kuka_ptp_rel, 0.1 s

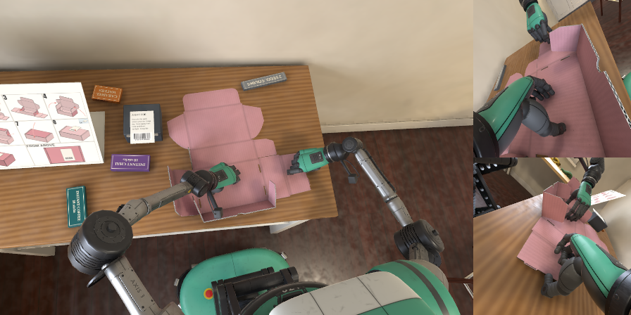R joints 26 44 -31 78 95 -75 -87, 438 -236 2, 1 14 -99, 0 99 14, 30, tips 16 16 107, 16 77 107, 6 43 74, -10 40 66, -22 39 59. L joints 96 31 -133 95 -73 11 155, 441 39 17, 1 0 -100, -32 95 -1, 65, tips 16 -4 124, 21 -84 125, 4 -84 125, -12 -86 122, -28 -88 109. Torso joints 300. Base. Camera 203 191 1105, 28 -19 -94, -23 -97 13

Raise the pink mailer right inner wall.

R: PTP_REL {A1 -0.27, A2 0.00, A3 1.00, A4 0.69, A5 1.75, A6 -0.69, A7 0.19}
R: GRIP(16.0)
R: SET_thumb({thumb_x -0.1, thumb_y 0.4, thumb_z -1.1})
L: PTP_REL {A1 -0.10, A2 0.10, A3 0.13, A4 -0.03, A5 0.06, A6 0.08, A7 -0.18}
L: GRIP(60.9)
